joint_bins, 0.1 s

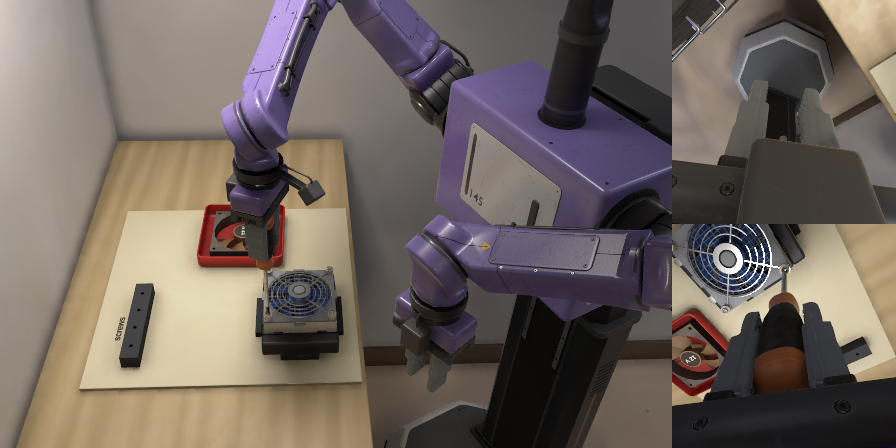R joints 148 23 39 103 -16 -81 118, 473 -131 230, -1 0 -100, 76 65 -1, 30. L joints 149 42 44 130 -35 -79 99, 371 155 183, 0 0 -100, 24 -97 0, 26. Torso joints 759. Camera 793 625 948, -39 -66 -64, -87 49 2

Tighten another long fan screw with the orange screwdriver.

121 134 136 128 122 122 91 55 128 128 128 128 128 128 128 71 128
